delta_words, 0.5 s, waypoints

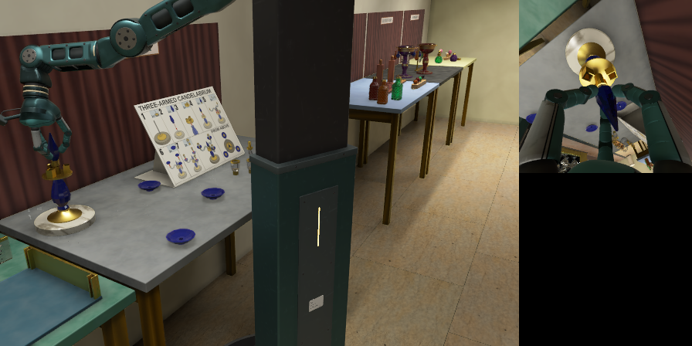R -577 362 1186, 2 96 27, 6 -27 96, 25, tips 0 -22 152, 17 10 152, -18 11 152. Base. Camera 587, -1 35 94, 100 2 0

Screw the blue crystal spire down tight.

R away 1 cw 66 close 14t500507498i487492493m512495495 B500500500
